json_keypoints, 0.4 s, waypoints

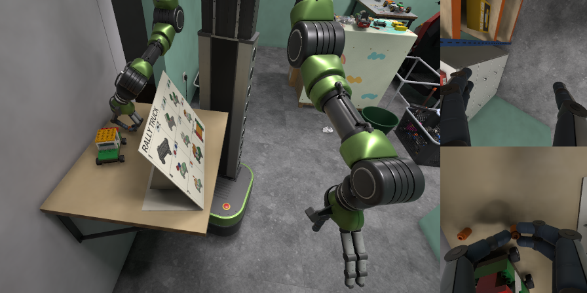R 325 -268 27, -1 2 -100, -24 97 2, 7, tips 0 -12 129, 12 12 131, -12 11 130. L 617 500 140, 31 16 -94, -83 -43 -34, 126, tips 0 75 145, 12 -74 147, -12 -74 147. Base. Camera 921 316 662, -69 -22 -69, -34 94 4
{"right": {"points": [325.5, -271.3, 146.9, 327.9, -281.3, 26.6, 321.4, -255.5, 27.3], "thumb": [0.0, -12.1, 129.1], "index": [11.5, 12.2, 130.7], "middle": [-11.5, 11.0, 130.4]}, "left": {"points": [580.7, 481.0, 252.5, 556.6, 468.4, 114.7, 678.3, 531.6, 165.0], "thumb": [0.0, 75.2, 145.4], "index": [11.5, -74.1, 146.5], "middle": [-11.5, -74.1, 146.5]}, "base": [0.0, 0.0, 0.000]}

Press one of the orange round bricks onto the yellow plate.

{"right": {"points": [353.7, -269.7, 226.6, 355.5, -279.7, 106.5, 352.8, -257.2, 106.7], "thumb": [0.0, -9.7, 128.2], "index": [11.5, 10.0, 129.6], "middle": [-11.5, 9.9, 130.2]}, "left": {"points": [580.4, 481.1, 252.7, 556.3, 468.4, 114.8, 678.1, 531.6, 165.2]}}
